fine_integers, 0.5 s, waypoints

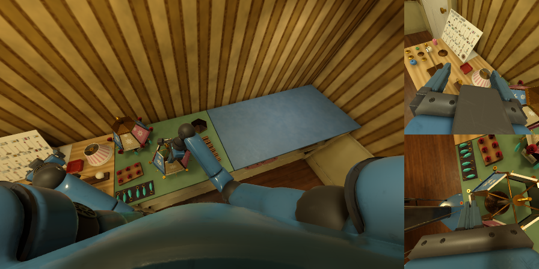R 377 145 258, -22 46 -86, 96 26 -11, 3. L 349 648 387, 47 76 -46, 85 -52 1, 94. Base. Camera 100 -4 934, 54 -3 -84, -6 -100 0
37727,14497,25821,-16404,-20714,-3221,287,34892,64787,38663,-20214,-11407,-12443,9400,0,0,0

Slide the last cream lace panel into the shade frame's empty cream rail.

37975,14614,24575,-16446,-20679,-3066,0,34894,64796,38656,-20215,-11407,-12443,9400,-13,12,2
